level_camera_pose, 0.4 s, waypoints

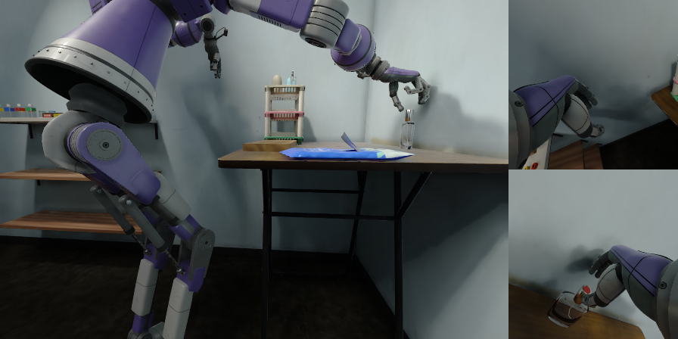R 524 -95 791, 33 94 -10, 90 -34 -26, 45, tips 15 17 125, 24 77 125, 6 77 125, -10 40 66. L -195 -296 1249, 0 100 0, -2 0 -100, 43, tips 15 -18 124, 24 -75 125, 6 -76 125, -10 -40 66. Base. Camera 806, 0 16 99, 100 0 0
R631476448533594490590466474045t500500500i500500500m500500500r500500500 L451426562500600500498500400043t500500500i500500500m500500500r500500500 B500500500

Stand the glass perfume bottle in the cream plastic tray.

R631494448533594490590466474045t500500499 L451426562500600500498500400044
